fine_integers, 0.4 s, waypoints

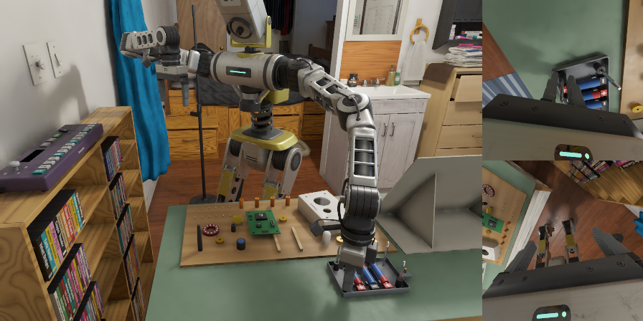R 320 -118 327, 0 0 -100, 0 -100 0, 110. L 441 594 31, 1 1 -100, -97 -25 -1, 19. Base. Camera 1013 748 569, -71 -58 -40, -63 78 0
32031,-11835,32679,-31410,5,3,11000,44074,59399,3055,-24741,19157,-117,1891,0,0,0

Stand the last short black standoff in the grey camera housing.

32031,-11832,32678,-31411,4,4,11000,44060,59405,4954,-24733,19160,-105,1890,3,4,-2
